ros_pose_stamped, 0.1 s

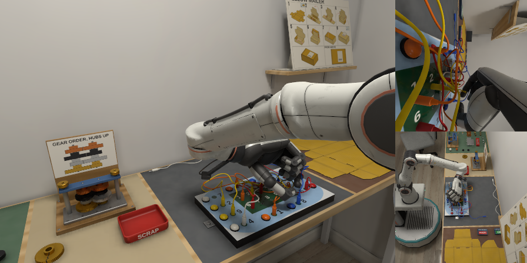R 451 -179 63, -73 -38 -58, 38 -92 12, 7, tips 24 46 154, 25 86 157, 9 62 105, -14 57 93, -30 56 84. Base. Camera 90 313 419, 84 -44 -31, -48 -88 -3
pose: {position: {x: 0.4507, y: -0.1787, z: 0.0634}, orientation: {x: 0.876, y: 0.145, z: -0.438, w: 0.143}}
gripper: {position: 0.0066}
thumb: {thumb_x: 0.0244, thumb_y: 0.0461, thumb_z: 0.1544}
index: {index_x: 0.0250, index_y: 0.0863, index_z: 0.1566}
middle: {middle_x: 0.0093, middle_y: 0.0617, middle_z: 0.1047}
ring: {ring_x: -0.0143, ring_y: 0.0575, ring_z: 0.0932}
little: {little_x: -0.0303, little_y: 0.0560, little_z: 0.0839}
base: {forward: 0.0000, left: 0.0000, turn_left: 0.000}

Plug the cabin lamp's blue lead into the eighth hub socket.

pose: {position: {x: 0.4589, y: -0.1764, z: 0.0974}, orientation: {x: 0.894, y: 0.143, z: -0.403, w: 0.131}}
gripper: {position: 0.0083}
thumb: {thumb_x: 0.0244, thumb_y: 0.0455, thumb_z: 0.1544}
index: {index_x: 0.0250, index_y: 0.0879, index_z: 0.1566}
middle: {middle_x: 0.0092, middle_y: 0.0617, middle_z: 0.1050}
ring: {ring_x: -0.0144, ring_y: 0.0575, ring_z: 0.0934}
little: {little_x: -0.0296, little_y: 0.0552, little_z: 0.0849}
base: {forward: -0.0001, left: 0.0001, turn_left: 0.000}
